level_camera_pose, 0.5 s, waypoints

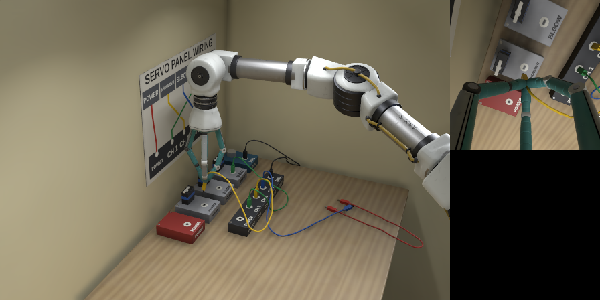R -46 707 1221, -1 100 -3, 86 0 -51, 1, tips 0 -5 199, 7 5 199, -6 5 199. Base. Camera 1587, 0 46 89, 100 -1 0
R488677555499600497586500449001t500500500i500500500m500500500 B500500500

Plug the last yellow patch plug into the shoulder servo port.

R487685556501600499583498445000t500511496i488493495m512492495
